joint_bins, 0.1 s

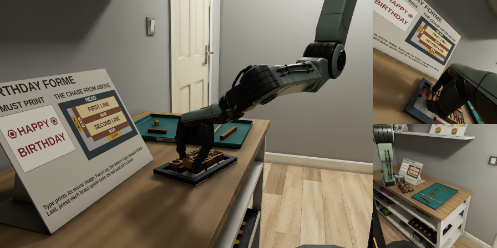R joints -78 19 71 -50 -86 86, 359 498 57, 23 -3 -97, 97 -10 23, 14, tips 20 33 149, 21 77 150, 8 54 76, -14 51 68. Torso joints 725. Base. Camera -53 1205 349, 50 -83 -24, -86 -51 0

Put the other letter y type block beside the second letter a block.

128 128 124 128 130 131 0 128 128 128 128 128 128 128 128 128 128 128 128 128 128 128 128
